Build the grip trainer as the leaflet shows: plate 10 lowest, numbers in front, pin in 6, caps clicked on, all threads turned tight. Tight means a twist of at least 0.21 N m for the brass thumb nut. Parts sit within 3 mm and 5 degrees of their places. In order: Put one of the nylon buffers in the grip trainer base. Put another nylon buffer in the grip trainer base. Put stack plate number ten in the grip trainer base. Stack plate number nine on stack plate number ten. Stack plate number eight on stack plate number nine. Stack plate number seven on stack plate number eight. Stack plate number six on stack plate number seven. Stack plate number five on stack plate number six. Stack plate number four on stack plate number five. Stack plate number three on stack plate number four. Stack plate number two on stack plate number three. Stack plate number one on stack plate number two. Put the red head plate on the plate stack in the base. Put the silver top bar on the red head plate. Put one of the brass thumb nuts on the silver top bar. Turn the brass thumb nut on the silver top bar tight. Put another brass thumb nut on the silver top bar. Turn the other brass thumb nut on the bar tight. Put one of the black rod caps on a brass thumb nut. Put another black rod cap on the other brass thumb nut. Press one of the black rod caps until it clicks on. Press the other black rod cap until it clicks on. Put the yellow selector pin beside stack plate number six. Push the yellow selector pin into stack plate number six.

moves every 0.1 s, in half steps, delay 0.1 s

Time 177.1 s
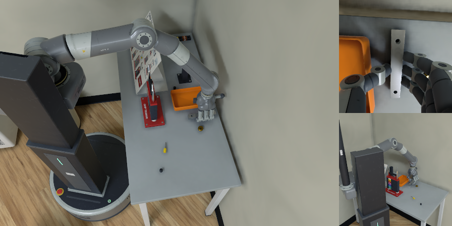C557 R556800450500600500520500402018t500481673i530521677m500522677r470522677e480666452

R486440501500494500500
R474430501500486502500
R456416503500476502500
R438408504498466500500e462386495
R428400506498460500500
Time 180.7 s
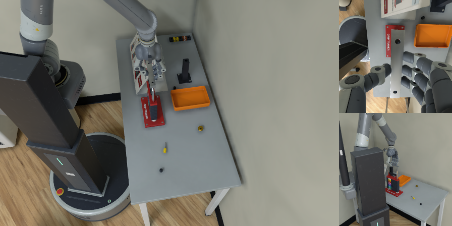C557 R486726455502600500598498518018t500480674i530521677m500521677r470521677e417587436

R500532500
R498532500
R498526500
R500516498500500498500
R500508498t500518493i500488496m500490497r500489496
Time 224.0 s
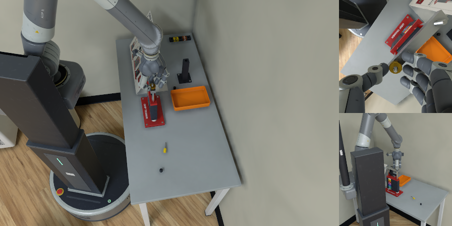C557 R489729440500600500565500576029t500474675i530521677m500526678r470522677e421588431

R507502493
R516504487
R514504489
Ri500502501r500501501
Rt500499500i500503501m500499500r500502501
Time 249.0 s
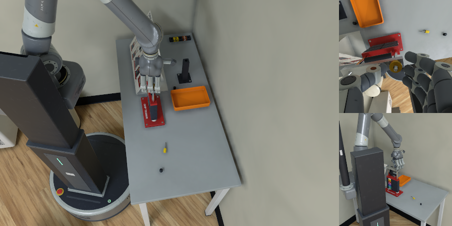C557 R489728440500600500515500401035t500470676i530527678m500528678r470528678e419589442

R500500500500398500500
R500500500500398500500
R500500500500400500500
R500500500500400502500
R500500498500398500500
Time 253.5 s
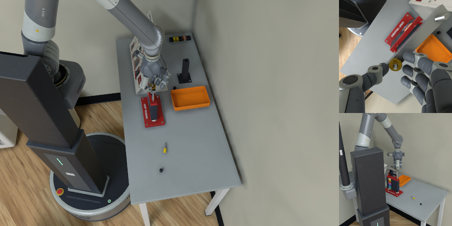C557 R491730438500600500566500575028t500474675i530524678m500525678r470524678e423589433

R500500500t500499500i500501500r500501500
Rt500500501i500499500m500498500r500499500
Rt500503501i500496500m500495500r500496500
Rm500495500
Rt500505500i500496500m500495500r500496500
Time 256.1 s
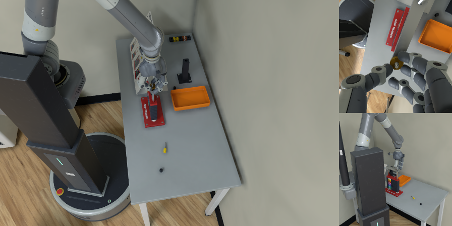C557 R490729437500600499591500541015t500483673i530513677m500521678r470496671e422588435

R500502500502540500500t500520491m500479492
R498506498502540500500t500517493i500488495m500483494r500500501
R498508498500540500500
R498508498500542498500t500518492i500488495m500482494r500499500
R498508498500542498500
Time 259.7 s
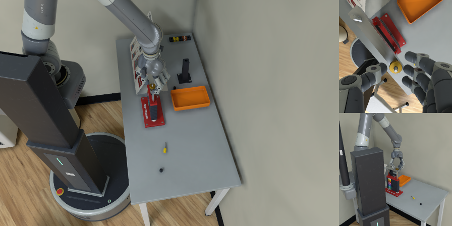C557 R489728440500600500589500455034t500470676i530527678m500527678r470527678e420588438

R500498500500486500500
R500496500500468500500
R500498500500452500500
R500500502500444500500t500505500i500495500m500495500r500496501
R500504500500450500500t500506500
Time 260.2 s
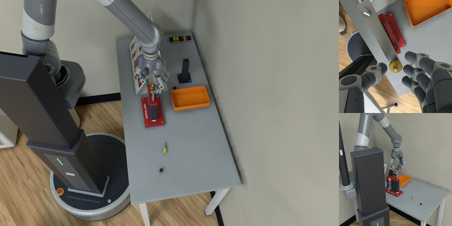C557 R489728440500600500598500481034t500470676i530527678m500527678r470527678e420588437

R500506500500462500500t500506500i500494500m500494500r500495500
R500504500500478502500t500503499i500499499m500499499r500498499
R500502500t500504498i500499499m500498499r500498499
R500502500500500500500t500507497i500498499m500496498r500498499
Rr500498499
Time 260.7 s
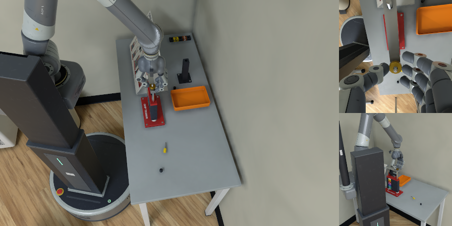C557 R489729440500600500600500506025t500475676i530522677m500524678r470522678e421588436

R500500500500508500500i500497499m500495499r500497499
R500500500500544500500
R500500500500584500500i500499500m500494499
R500502500500602500500
R500502500500604500500
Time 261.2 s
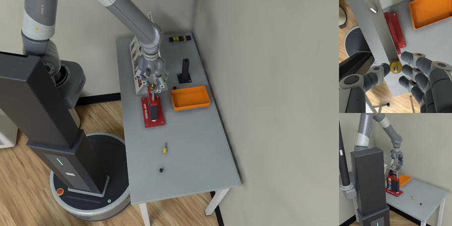C557 R489729440500600500593500463023t500477675i530519677m500524678r470519677e420588439

R500502500500604500500t500501500i500501500m500495498r500501500
R500502500500604500500
R500502502498604500500
R500504502498604500500m500497499
R502504502500604500500t500501500m500499500e500504518
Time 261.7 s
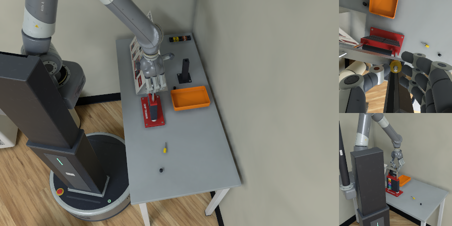C557 R489728440500600500519500402023t500477675i530520677m500523677r470520677e420589445

R500502500500596500500t500499500m500501501
R498502498500560500500t500498500i500502500m500502500r500502500
R498502500500520500500t500497500i500504500m500503500r500504500
Rt500496500i500504500m500503500r500504500
hold
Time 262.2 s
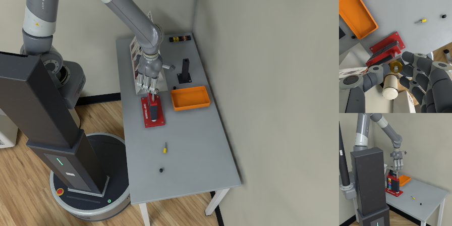C557 R489729440500600501463500407029t500475675i530523677m500526678r470522677e419590447

R500500500500498500500i500503500m500501500r500503500
R500496500500484500500t500498500i500503501r500503501
R500494500500466500500r500503501
R500496500500434500500t500498501i500502501
R500498500500406500500r500502500
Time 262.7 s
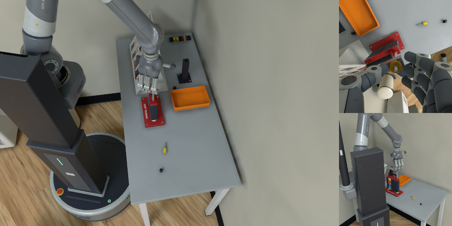C557 R489728440500600500482500402033t500471675i530527678m500528678r470526678e419589445

R500498500500396500500i500501500
R500500500500394500500r500501500
R500500500500396500500
R500500500500398500500
R500500500502398500500
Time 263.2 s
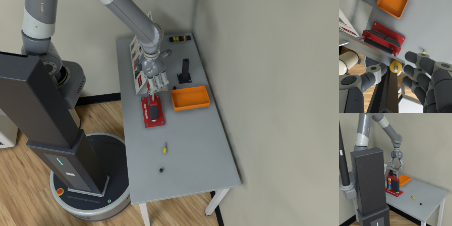C557 R489728440500600500572500431035t500470676i530528678m500528678r470528678e420589440

R500500500502398500500
R500500498500398500500
R500500500500398500500
R500500500500398500500
R500500500500400500500
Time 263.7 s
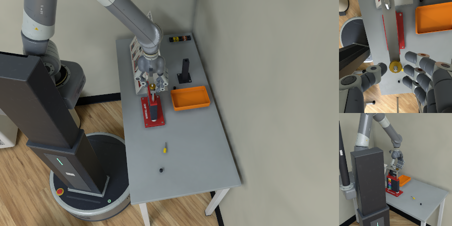C557 R489728440500600500597500523035t500470676i530528678m500528678r470528678e420588436

R500500500500400500500
R500500500500398500500
R500500500500398500500
R500500500500400500500
R500500500500400500500e504498481
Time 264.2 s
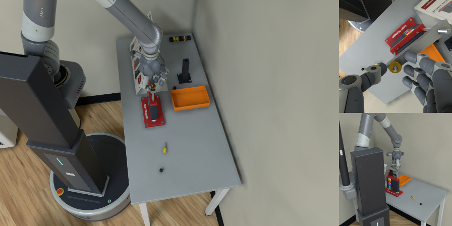C557 R489728440500600500535500594035t500470676i530528678m500528678r470528678e420588432

R500498500500398500500
R500500498500398500500
R500500500500398500500
R500500500500398500500
R500500500500400500500
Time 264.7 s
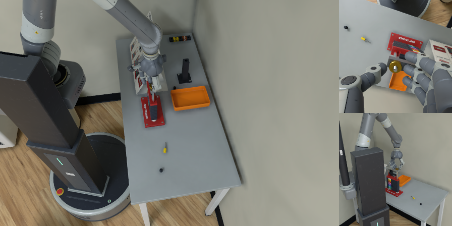C557 R489728440500600500441500581035t500470676i530528678m500528678r470528678e421588428

R500500500500406500500t500506500i500495500m500495500r500496500
R500504500500428500500
R500506500500456500500m500495500r500496500
R498504500500480500500t500504500i500496500m500496500r500496500
Rt500502499i500499500m500499500r500501500
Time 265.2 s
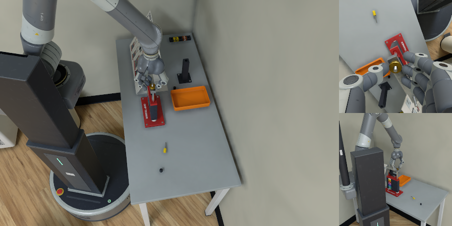C557 R489729440500600500404500527026t500475676i530523678m500524678r470524678e422588426

Rt500504499m500498500r500500499
Rt500507497i500498499m500497498r500499499
R500502500500512500500t500508497m500496498
R500502500500550500500t500508497i500497499r500497500
R498500500500586500500m500495499
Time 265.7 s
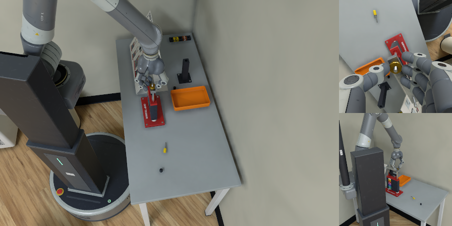C557 R489729440500600500410500543024t500476675i530520677m500524678r470522677e422588427

R498500500500602500500t500507498
R498500500500606500500
R498502500500606502500t500503499i500501500m500496499r500502500
R498502500500606502500t500502500
R496504501500606500500
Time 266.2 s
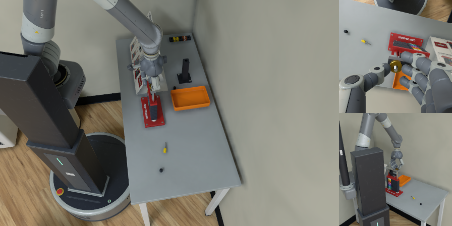C557 R489728440500600500486500599022t500478675i530520677m500523678r470522677e421588431

R496504501500606500500m500498499r500500501
R496504501500606500500t500501500m500499500r500499500
R500502502500596500500t500500499m500501500r500499500e501502506
R500502502500556500500t500498499i500502500m500502500r500502499
Rr500501500
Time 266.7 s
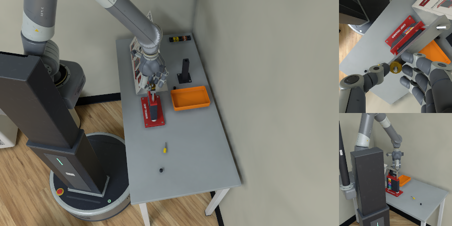C557 R489729440500600500565500576026t500476675i530521677m500525678r470522677e421588433

hold
hold
R509502492m500499500
R518506486t500497501i500498501m500496500r500498501
R514504489i500497501r500497501
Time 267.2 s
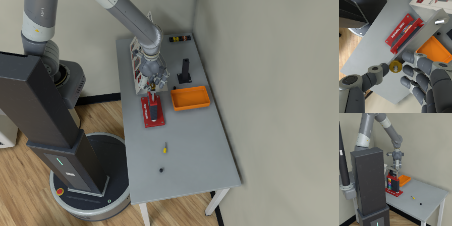C557 R491729439500600500565500576027t500474675i530522677m500525678r470523677e423589433

R505500495500502500500m500496500r500496501
Ri500496500m500496500r500495500
R498500500i500495500m500496500r500495500
Ri500495500m500501500r500494500
Ri500495500m500501500r500495500
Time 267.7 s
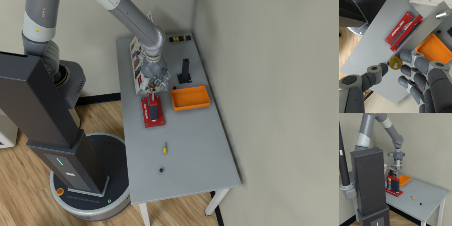C557 R491730438500600500566500575025t500472675i530516678m500521678r470516678e423589433

Ri500499500r500494500
Rr500494500
Ri500501500r500494500
Rt500502499i500497499m500498499r500499499
Rt500512496i500492497m500493498r500496497
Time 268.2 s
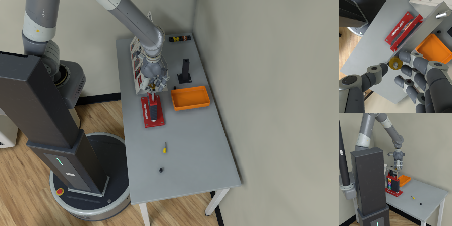C557 R491730438500600500566500575026t500472675i530516678m500522678r470509678e423589433

Rt500522492i500487495m500488496r500491495
Rt500528488i500483493m500484494r500487493
R500498500500502500500t500524489r500490495
R500500500500514500500t500523490i500482493m500483494r500493498
R498500498500528500500i500481493m500482494
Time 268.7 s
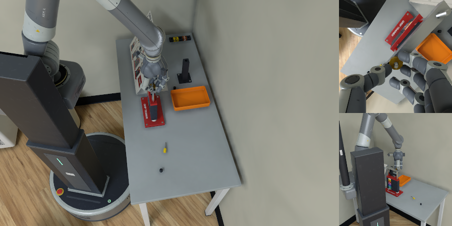C557 R491730438500600500569500572016t500481673i530514678m500520677r470496671e423589433

R498500498500536500500r500498500
R498500498500538500500
R498502498502538500500
R498502498502538500500t500517492i500484492r500501500
R500504498500540500500t500512495i500486493m500482493r500503501
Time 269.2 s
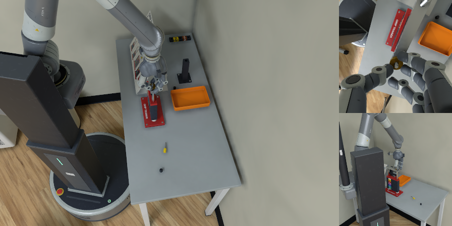C557 R490729438500600500589500545011t500487670i530509677m500521679r470495671e422588435

R499506496500540500500t500511496i500489495m500484494r500501501
R497508496500538500500
R497508495500538498500t500513495m500484494
R497508495500540498500
R497510495502542500500t500514494i500492496m500483494r500498499
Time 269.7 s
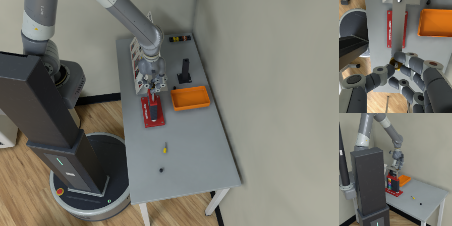C557 R489728438500600500599500512010t500487671i530504676m500520678r470496672e421588436

R497510496502542500500
R497510496500538498500t500515494i500493496m500482494
R499510496500524498500
hold
R503510495500506500500t500516493i500493496m500480493r500498500
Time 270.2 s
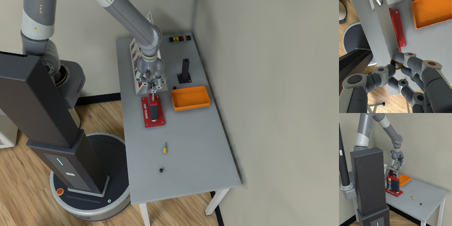C557 R488728438500600500599500488010t500488670i530502675m500522679r470494672e420588437

hold
hold
R501510496500516500500
R501510496500528500500
R499510496500534498500
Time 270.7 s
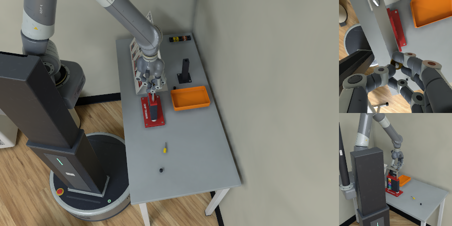C557 R488728438499600500598501479010t500488670i530501675m500522679r470492672e420588438

R499510496500534498500
R499510496500532500500
R499510494500530500500
R501510494500520498500
hold
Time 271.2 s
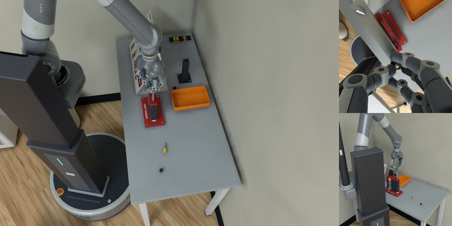C557 R487728438500600500590500457011t500489670i530498673m500523679r470492672e419588439

hold
hold
Rt500508497i500505500m500484495r500508502
Rt500493503i500518504m500496498r500521505
Rt500483505i500527504m500503499r500528505
Rt500481506i500527506m500505500r500522504
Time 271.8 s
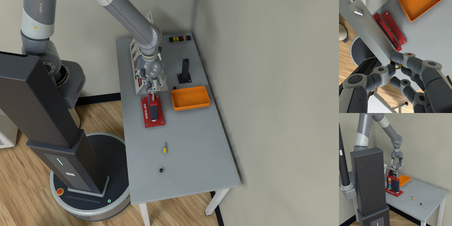C557 R488728438500600500590500456013t500487671i530502671m500522678r470509676e419588439

Rt500479506i500529507m500506500r500518502
Rt500485503i500531508m500505500
Rt500496501i500512503m500502500r500506501
R498498502t500502499i500501500m500499500
R502494512i500495499
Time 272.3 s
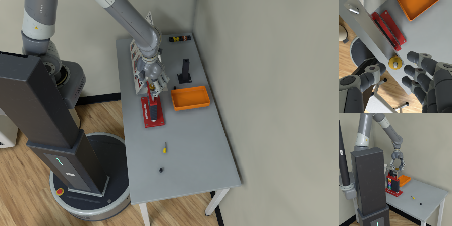C557 R487729437500600500589500455037t500468676i530531679m500528678r470527678e420588439

R510492518i500496499m500499500
R509494515
Rt500501500i500499500
hold
hold
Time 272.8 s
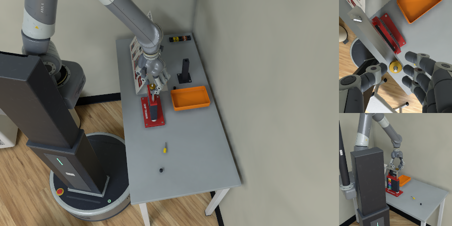C557 R489728440500600500589500455033t500471676i530527678m500527678r470527678e420588440

R500500500500484500500
R500498502500468500500
R500498500500454500500
R500500498500444500500t500503500i500496500m500496500r500495500
R500504500500448502500t500504500m500495500
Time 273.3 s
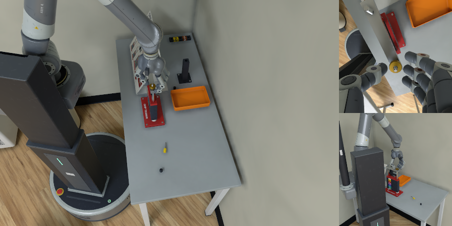C557 R489728440500600500599500487032t500471676i530527678m500527678r470526678e420588438

R500506500500462502500t500504500i500496500r500494500
R500504500500480500500t500504500i500496500m500499500r500497500
Rt500501500i500501500r500499500
Rt500503499i500499500m500498499r500499499
Rt500505498i500499499m500495499r500498499
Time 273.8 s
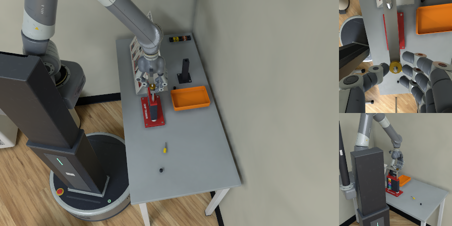C557 R489729440500600500600500505026t500475676i530523678m500524678r470521678e420588438

R500502500500508500500
R500500500500544500500t500506498i500497499m500494499r500497499
R500500500500584500500
R500502500500602500500
R500502500500604500500m500494498
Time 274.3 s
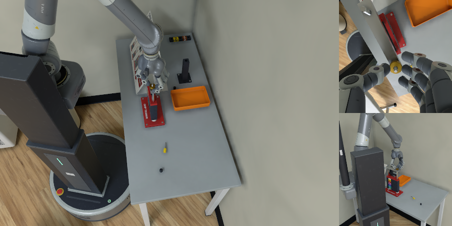C557 R489729440500600500589500454023t500477675i530520677m500524678r470518677e420589440

R500502500500604500500t500502500m500495499
R500502500500604500500t500501501i500501501r500501501e499502515
R500502500500604500500
R500502500500604500500t500501500m500496499
R500504500498604500500t500501499i500499499m500499499r500499499
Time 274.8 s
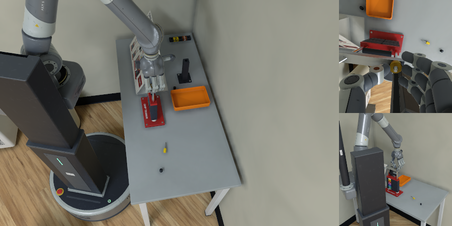C557 R489728440500600501509501400024t500476676i530521678m500523678r470519678e420589445

R500504500498598500500t500500499i500500499m500501500r500500499
R500502500500560500500t500499499i500502499m500502500r500502499
R500502500500520500500t500497500i500504500m500503500r500504500
Rt500496500i500504500m500504500r500504500
R500500500m500503500
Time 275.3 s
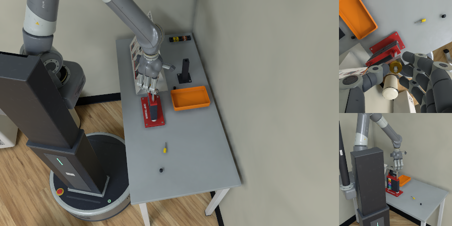C557 R489729440500600500462500407030t500474675i530523677m500527678r470521677e420590449

R500498500500496500500
R500496500500484500500i500502501r500505501
R500494500500466500500t500498501i500503501r500505501
R500496500500434500500r500505501
R500498500500406500500
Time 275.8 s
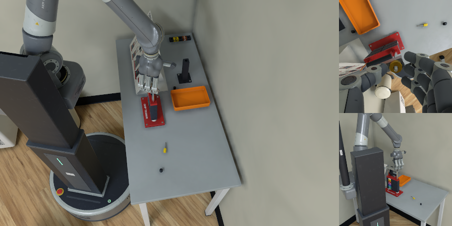C557 R489728440500600500491500400034t500471676i530527678m500529678r470526678e419589447

R500500500500396500500
R500500500500394500500
R500500500500396500500
R500500500502398500500m500499500
R500500498502398500500
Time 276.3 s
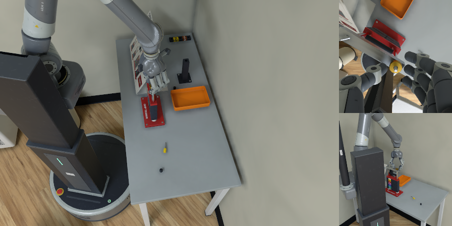C557 R489728440500600500579500439035t500470676i530527678m500529678r470527678e420588441

R500500498500398500500
R500498500500398500500
R500498502500400500500
R500500500500400500500
R500502498500398500500
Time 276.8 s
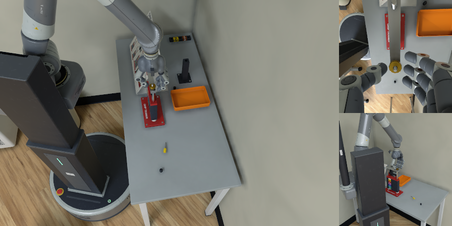C557 R489728440500600500595500532034t500470676i530527678m500528678r470527678e420588437

R500500500500398500500
R498500500500398500500
R500500500500398500500
R500500500500400500500
R500500500500400500500
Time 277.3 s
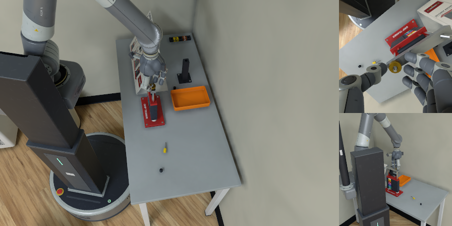C557 R489728440500600500526500597034t500470676i530527678m500528678r470527678e420588433

R500500500500398500500
R500500500500398500500e502500481
R500500500500400500500
R500500498500400500500
R500500500500398500500
